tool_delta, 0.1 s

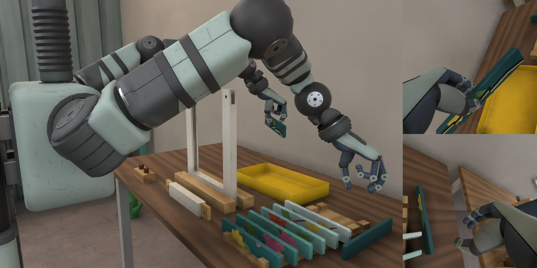R 316 259 671, 1 100 -1, 94 -1 -34, 28, tips 13 19 104, 20 60 105, 6 59 105, -9 34 55. L 227 204 1079, -1 100 1, -100 -1 -8, 6, tips 12 -28 105, 20 -46 105, 5 -46 105, -8 -35 49. Base. Camera 422, -1 21 98, 100 3 0

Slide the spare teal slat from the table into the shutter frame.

R518508502500500519500t500500500i500500500m500500500r500500500 L497492553500500500494t500492498i499503499m500503499r500500500 B500500500
